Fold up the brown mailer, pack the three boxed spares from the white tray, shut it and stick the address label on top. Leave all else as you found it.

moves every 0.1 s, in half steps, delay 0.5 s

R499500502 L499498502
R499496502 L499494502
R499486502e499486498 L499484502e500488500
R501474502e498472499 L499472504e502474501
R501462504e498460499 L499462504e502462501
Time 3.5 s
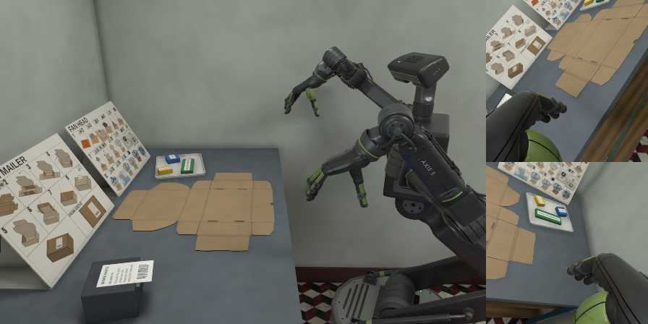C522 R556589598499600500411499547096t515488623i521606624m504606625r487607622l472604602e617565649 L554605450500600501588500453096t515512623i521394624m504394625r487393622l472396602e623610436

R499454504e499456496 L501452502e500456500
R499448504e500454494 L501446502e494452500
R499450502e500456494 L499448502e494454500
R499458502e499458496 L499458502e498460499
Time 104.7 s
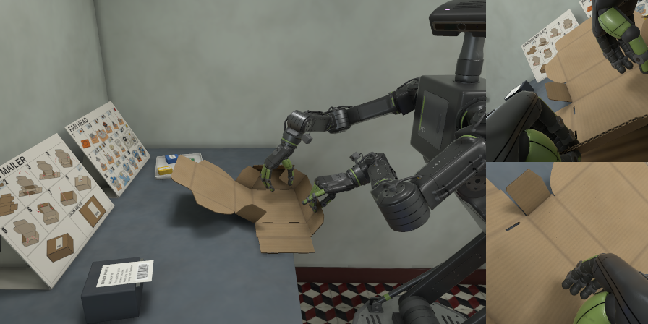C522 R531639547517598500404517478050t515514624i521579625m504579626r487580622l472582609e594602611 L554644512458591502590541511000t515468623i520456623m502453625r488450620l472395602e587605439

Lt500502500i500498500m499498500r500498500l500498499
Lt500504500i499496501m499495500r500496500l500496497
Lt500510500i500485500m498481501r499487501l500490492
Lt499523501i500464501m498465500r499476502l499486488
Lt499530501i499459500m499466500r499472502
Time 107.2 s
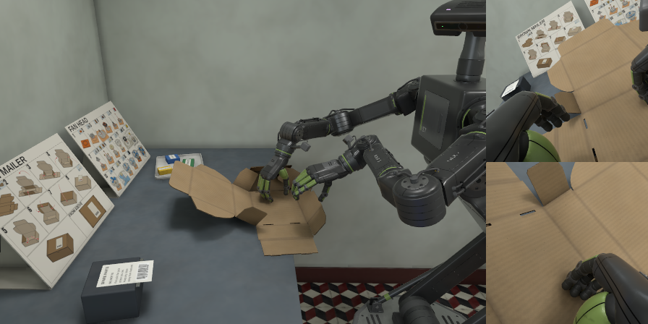C522 R529650549517598498412514455047t515514624i520577625m504575624r487578621l472582609e597606613 L542631504474595514596525512070t515496625i521410625m504411626r488410621l471395602e591592423

Ri501504501m500511503r500503500 L446532478509504490500l501503501
Ri501505500 L469550491503502497500
Rm499512503 L484560499500502500500
Rm499513503 L502540509497508503500
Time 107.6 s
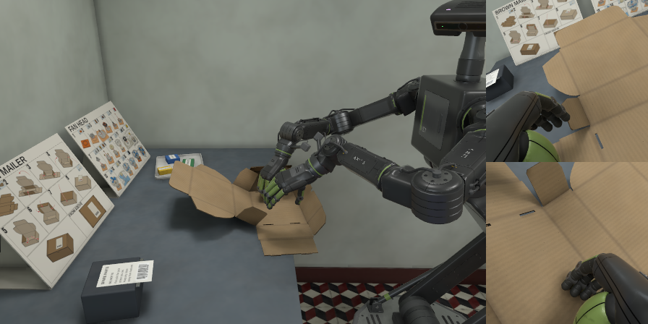C522 R529650549517599497412514455047t515514624i521577625m504576624r488579621l472582609e597606613 L523631495492596528599506509070t515496625i521410625m504411626r488410621l472405607e592587419

Ri501505501m499514503 L526502518492514506500
L539478532491514508500
Ri501506501m499515504r500502501 L539478544490506506500e492490506
Rm499516503 L528490556489500503500e478494527
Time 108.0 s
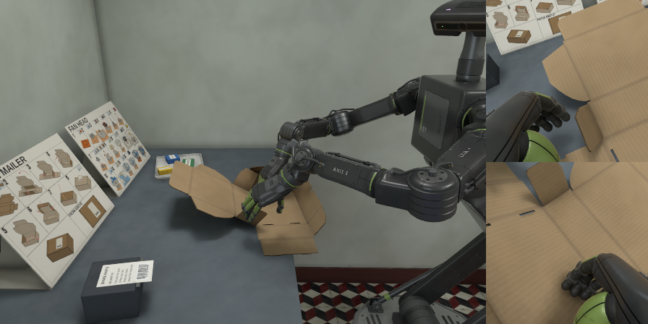C522 R529650549517599498412514455048t515514624i521578625m504576624r488580621l472582609e597606613 L512638491499594533600498506070t515496625i521410625m504411626r488410621l473409608e591590422

L514500562486500504500
Rm499516503 L503510563486500504500
Ri500505500m499517503 L489518559486498504500
L479528552485498502500
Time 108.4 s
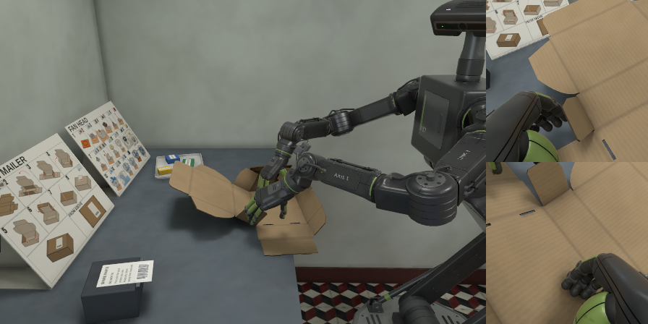C522 R529650549517599498412514455048t515514624i521579625m504576624r488581621l472582609e597606613 L518639496498596529600503497070t515496625i521410625m504411626r488410621l473408608e591590422

Rm499518503r500499500 L472536542485500502500i501500500
L475530528489500503500
Rm499519503 L488514513
L507496496500508500500
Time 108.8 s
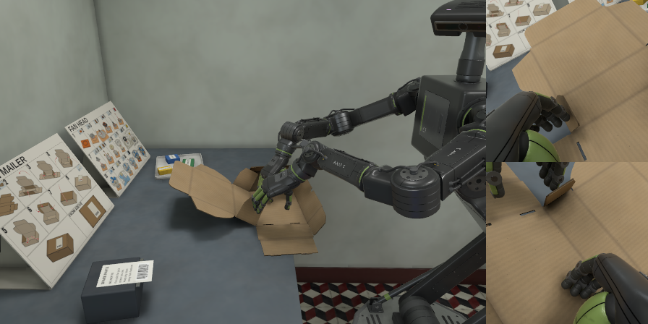C522 R529650549517599498412514455049t515514624i521579626m504577625r488581622l472582609e597606614 L520640508495598519600506497070t515496625i521410625m504411626r488410621l473408608e584592434

Rm500520503r500499500 L530482483500524500500e513484454
Rm500521503 L541474478500534500500e516474442
Ri500504500r500498500 L543474479500536500500
Rm500522503 L533480485499536498500
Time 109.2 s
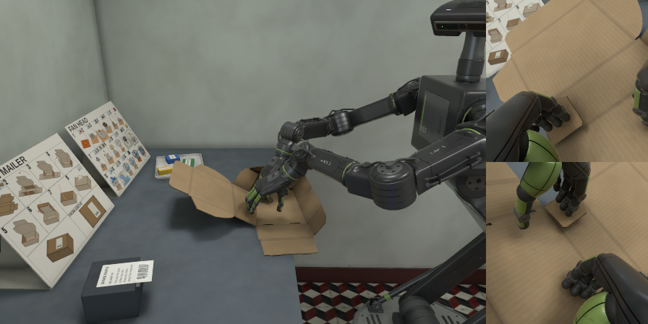C522 R529650549517599498412514455049t515514624i521580625m504577624r487581622l472582609e597606613 L515646516493599509600507497070t515496625i521411626m504411626r488410621l473408608e580594444

Ri500503500r500499500 L521486493496536499500
Rm500522503 L512492501494536500500
Ri500502500r500501500 L507498506492536498500
L502500507490536499500
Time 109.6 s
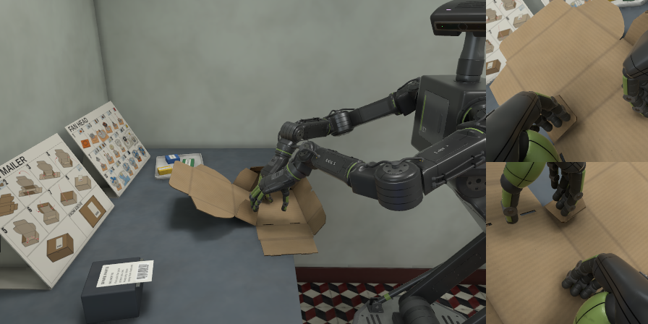C522 R529650549517599498412514455049t515514624i521580625m504577624r487581622l472582609e597606614 L522643513495599510598507479070t515496625i521411625m504411626r488410621l473408608e584590433

Rm500523503 L500502508490536499500
Ri500501500 L497502510490534499500
L495504511489534501500
L495506511489534501500
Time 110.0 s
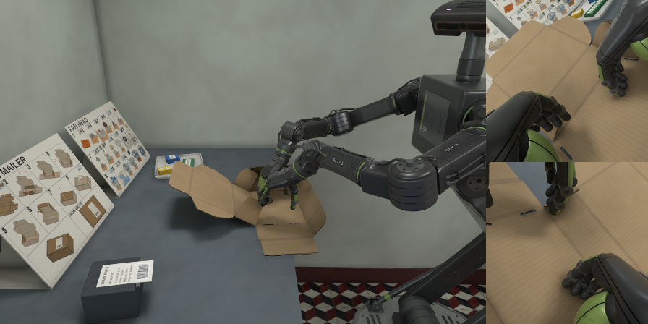C522 R529650549517599498412514455050t515514624i521581625m504578624r487579622l472582609e597606614 L527640512498600508588506453070t515496625i521411625m504411626r488410621l473408608e585586430

L494506513489534501500
Ri500500501m499524503 L494506513487534501500e486490527
L494510513487534501500e485492531
Ri500499500 L493512510487534501500
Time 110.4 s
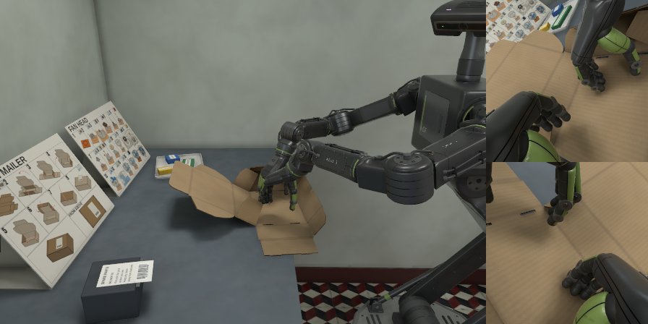C522 R529650549517599498412514455050t515514624i521581625m504578624r487580622l472582609e597606614 L526640513499600500573501431070t515496625i521411625m504411626r488410621l473408608e583584433

L495516511489534501500
L495522511489532501500
Rm500524503 L495534509492528500500
Rm500525503 L496544507494520500500
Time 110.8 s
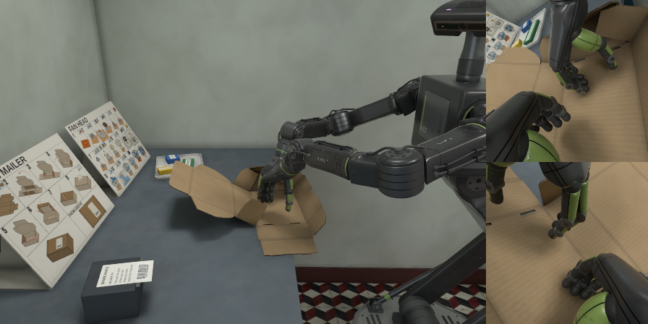C522 R529650549517599498412514455050t515514624i521581626m504578625r487580622l472582609e597605613 L525642516498600492552494415070t515496625i521411625m504411626r488410621l473408608e580582439

L497550503
L500540500
L502538492
Rm500523502 Li500494501
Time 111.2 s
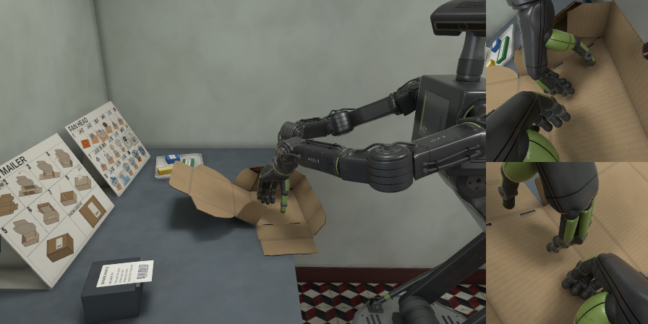C522 R529650549517599498412514455049t515514624i521580625m504578625r487580622l472582609e597605613 L524646518494599484530487405070t515496625i521411625m504411626r488410621l473408608e577585446

Li501493501
L501536490491500495500i501492501
Li501490500
Li501489500
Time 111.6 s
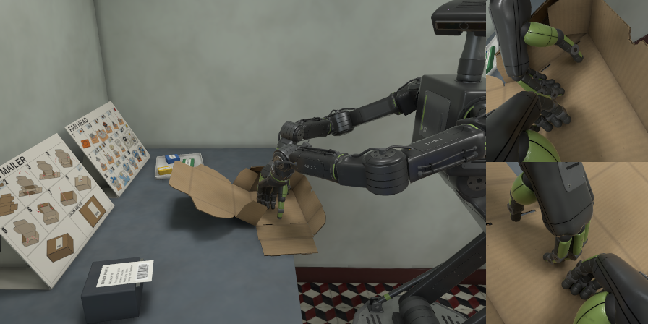C522 R529650549517599498412514455051t515514624i521580625m504580625r487580622l472582609e597605613 L524651520492599486524489404067t515496625i520415625m504411626r488410621l473408608e578588448

R506506500500498494500t500488500i500512500m500536498r500512500l500511499 Li501488500
R518476503500494494500t500485500i500515500m501540496r500515500l500513498
R524448505499490496500m501535494 Li501487500
R526426505498488499500m500498500l500504498 Li501486499
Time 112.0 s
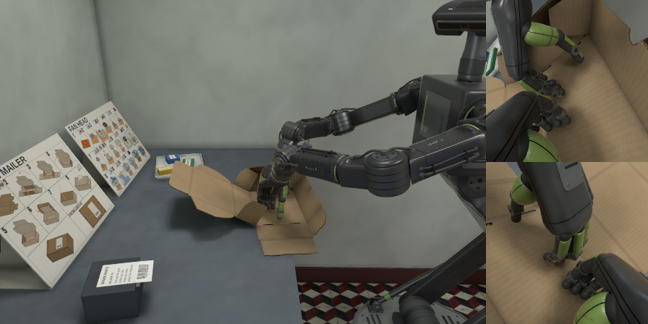C522 R529650549517599498412514455051t515514624i521580625m504580625r487580622l472582609e597606613 L524651520492599487524489403067t515496625i520416625m504411626r488410621l473408608e578588447

R538434507499488502500m500481504l500502499 Li501485499
R556456510500486500500m500478504 Li500484499
R566482510498486499500m500485501 Li500484498
R566504510499486498500 Li500484498
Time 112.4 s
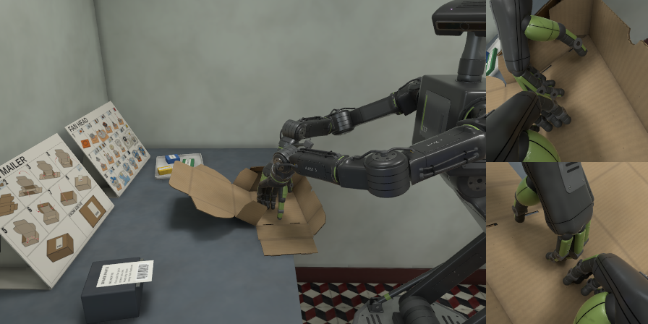C522 R532646549518598499413515453086t515503625i521592626m504615623r487592622l472594608e597604616 L523651520492599488523490403067t515496625i521416626m504411626r488410621l473408608e578588447

R550528508501488498500 Li500483498
R520552504 Li500483498
R491556502 Li500482498
R471538500e494506490
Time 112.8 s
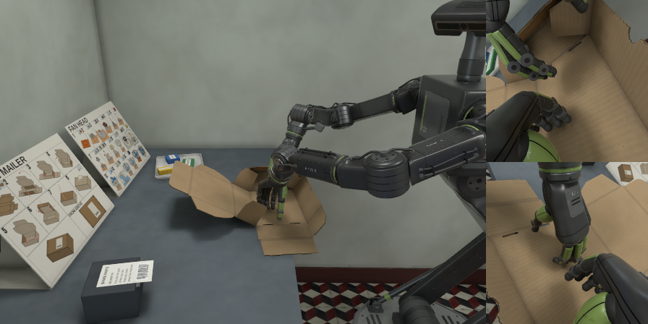C522 R542634551516599500418513444083t515499624i521594626m504599626r487595622l473593608e601601624 L523651519492599488523490403068t515496625i522414626m504411626r488410621l473408608e578588447

R461522499 Li500481498
R459514499
R459514499 Li500480498
R461518499t499503501 Li500480497
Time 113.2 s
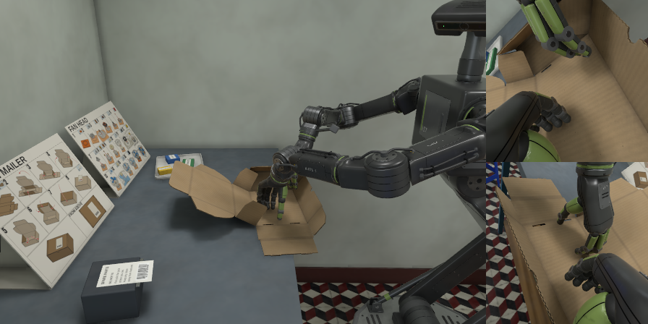C522 R550642552517599501422514439080t515499624i521594626m504594625r487595622l473593608e606605626 L523651519492599488523490403068t515496625i521413625m504411626r488410621l473408608e578588447

R468526501t498503501
R482536503t498503501
R491532502t498503500 Li500480496
hold
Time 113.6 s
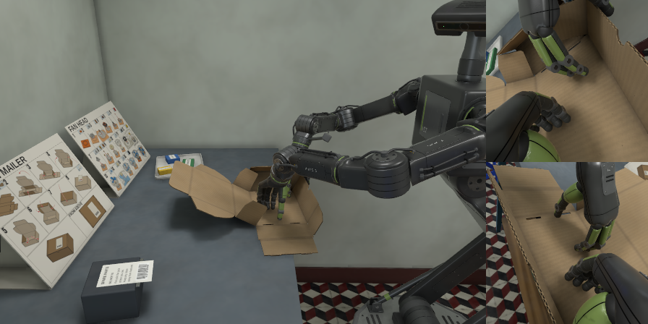C522 R544646551517599501422514439082t516497624i521594626m504594625r487595622l473593608e603605622 L523651519492599488523490403069t515496625i521413626m504411626r488410621l473408608e578588447

R496526505t499507501 Li501480496
R496526505m500503501
Rt498507501 Li502480497
L500514500t500512500i502468492m500488500r500488500l499490496
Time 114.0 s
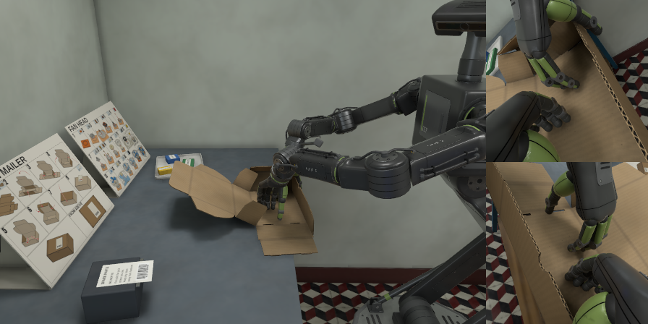C522 R539649551516599501422513439083t516496624i521594626m504593625r487595622l473593608e602606620 L524651519492599488523490403069t515496625i521412626m504411626r488410621l473408608e578588447

Rt498508501m499504501 L500472500t500521496i502458485m500478497r500478497l499482490e491468504
Rm499505501 L495430503490496499500t500520495i502467483m500483498r500480497e490448499
Rt498507501 L494404498493492502500i499501500m500487496r500489497l500490493e491440493
Rm499506501 L493418494493486502500i499512507m500495498l499494496
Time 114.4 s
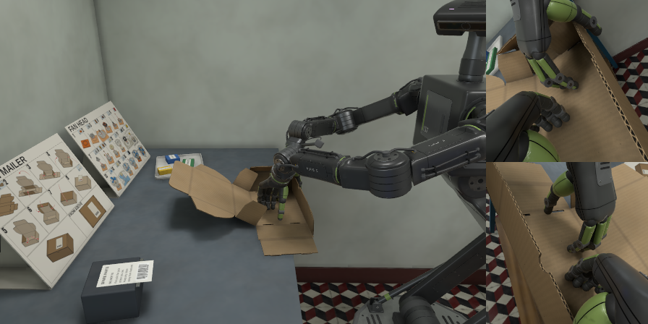C522 R539649551515599501421512439082t515497624i521594626m504592625r487595622l473593608e602606620 L524651519492599487523490403070t515496625i521411625m504411626r488410621l473408608e578589447

Rt498507502 L486444492493476502500i499517509l499496497
Rm499506501 L478466490493468504500l499497497
Rm499506501 L478482490491466504500
Rm498506501 L478488490491466504500l500498499
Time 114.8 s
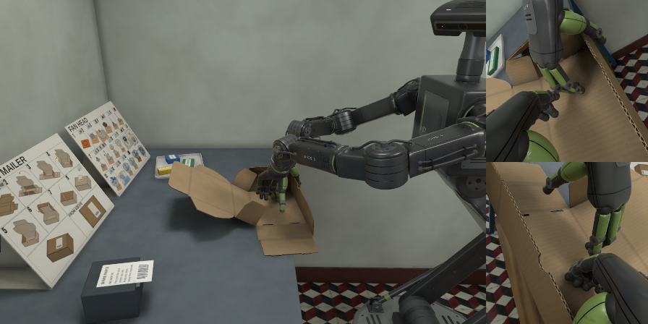C522 R538649551515599500422512439080t516499624i521594626m505592625r487595622l473594608e602606620 L523638519493598483526485405096t515517621i522371612m504391623r488388619l472394601e577580446

L478490490492466506500
L478494490492466506500
Rt500503500i500498500m500500501r500494500l500497501 L478494490493468504500
Rt500507501i500496501m500497501 L478494490493468504500e496478520
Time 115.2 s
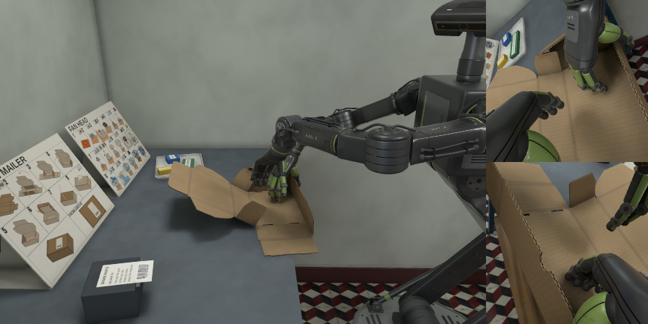C522 R538649551514599500421511439080t515500625i521594626m504594625r487595622l473594607e602607620 L520629516495597475546481414096t515519620i521388621m504388622r488387618l472392600e576573447

Rt500512501i500493501m500495501 L479496488490468506500e495478524
Rt499509501i500496501m500497501 L478492490490468506500e494490527
Rt499505501i500500499 L480492490492466506500e494490529
Rt499500500i500503499m500498501 L480496490493466504500
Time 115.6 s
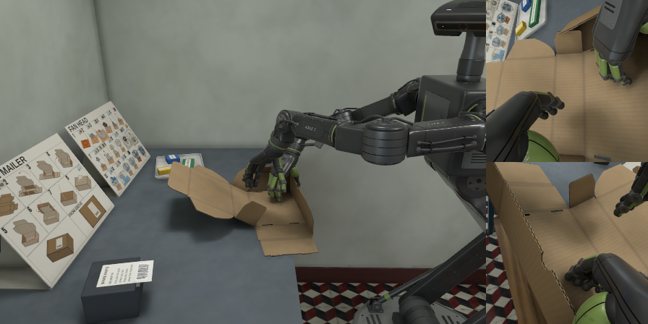C522 R538650551513599500421510439078t515501625i521594626m504595625r487594622l473593608e602607621 L516627513499595469568478430096t515518620i521388621m504388622r488387618l472390599e575570450

Rt499499500i500504499 L479494488493468504500
Rt499499500 L479494488492468506500
Ri500502500m499499501 L479496488490468506500
Rt498501500 L480496488491468504500
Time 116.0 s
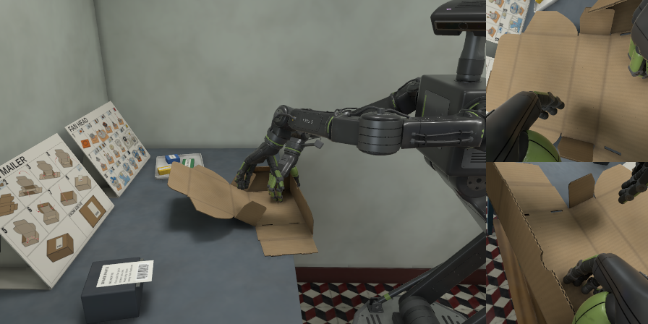C522 R538650551513599499421510439073t516503625i521589626m504594624r487589622l474588609e602607621 L512625511504593463584477451096t515519620i521388621m504388622r488387618l472390598e574566455

Rt498501500i500501500 L482496491493466504500
L482500489491466502500
Ri500501500 L485502487490468499500
Rm500501502 L496514491492474491500
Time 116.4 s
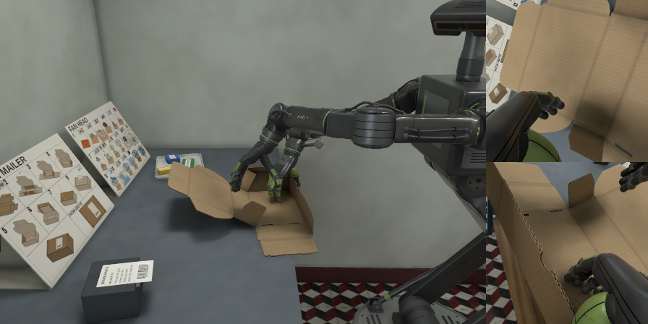C522 R538650551513599500421510439080t517498625i521593625m505593624r487589622l474588609e602607621 L507624508510591459594478475096t515519620i521388621m504388622r488387618l472390598e573565463

L514530496497482480500
L520532497499490481500
L509516498499498489500
Rt499502501
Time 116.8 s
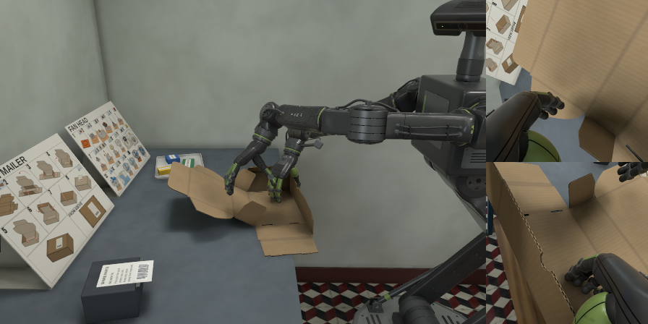C522 R537650551513599499421510439082t516496624i521594625m504593624r487589622l473589609e602607620 L504624505520588457598478501096t515519620i521388621m504388622r488387618l472390598e573567474

hold
hold
Rt499508501i500498500m499499501
Rt499513501i500496500m499498501
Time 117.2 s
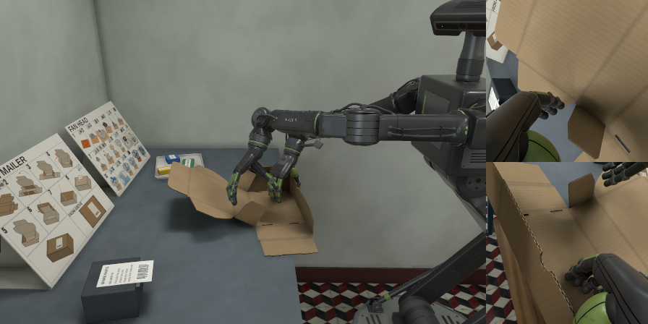C522 R537650551513599500421510439082t516496624i521594626m505593624r487589622l473589609e602607620 L507629504534584458594467510096t515519620i521388621m504388622r488387618l472390598e574571481

Rt499517501i500493500m499496501
Rt498511501i500496501m500497502 L498500499
Rt498504501i500500501m500498502
Rt498500500i500503500
Rt498499500i500503499m500499501
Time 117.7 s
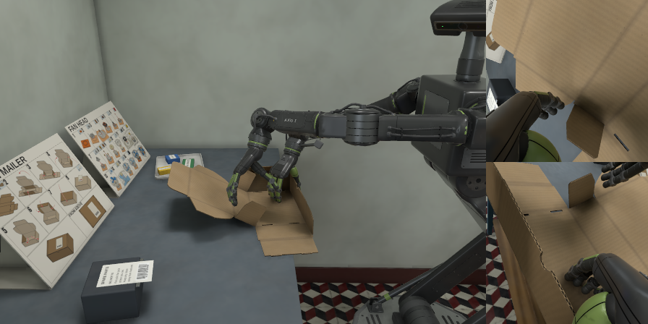C522 R538650551513599499421510439079t517499625i521592625m504594624r487589622l473589609e602607621 L507629505534584458594467510096t515519620i521388621m504388622r488387618l472390598e574571481

Rt498498500i500503499 L501502498
Ri500503500 L509508496501496496500
Rt498500500 L520512495502494494500
Rt499501500 L526512497
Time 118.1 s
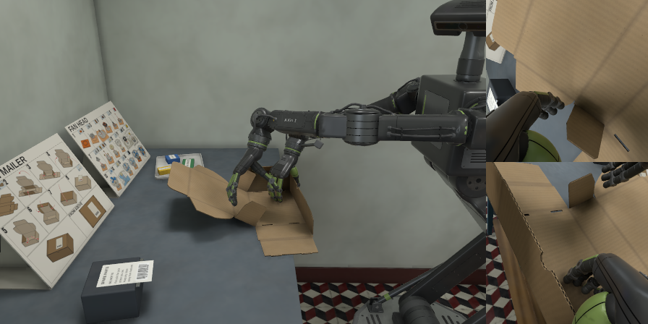C522 R538650551513599499421510439074t517503625i521590626m505594624r487589622l473589609e602607621 L507629505534584458594467510096t515519620i521388621m504388622r488387618l472390598e574571482

Rm499500502 L527512499501500498500
Re499504496 L527512499e498496477
Rt498501501 L527510499
L530504502
